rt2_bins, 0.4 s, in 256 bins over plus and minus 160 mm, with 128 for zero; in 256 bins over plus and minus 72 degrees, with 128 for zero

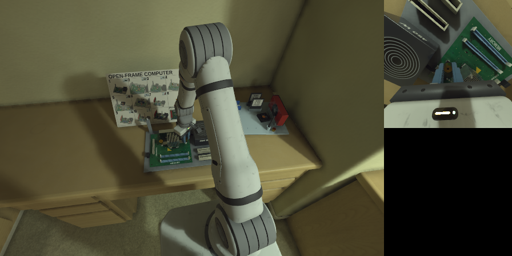R 522 71 55, -1 0 -100, -63 78 1, 19. Camera -1 136 778, 63 -12 -77, -19 -98 0

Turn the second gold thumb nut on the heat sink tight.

0 128 128 128 128 128 148 176
